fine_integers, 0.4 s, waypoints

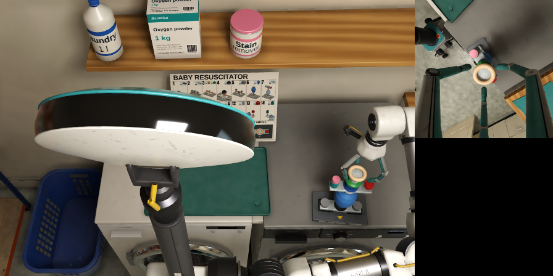R 422 -514 293, 0 0 -100, 39 -92 0, 70, tips 0 -41 199, 36 21 199, -36 21 199. Base. Camera -262 -110 1564, 54 6 -84, 4 -100 -4
42243,-51368,29343,-30744,-6264,-9,7049,0,-4138,19920,3574,2105,19933,-3624,2136,19930,0,0,0

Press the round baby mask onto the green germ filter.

41121,-48339,33830,-30745,-6271,-27,7072,0,-4161,19922,3612,2114,19937,-3724,2191,19933,0,8,0
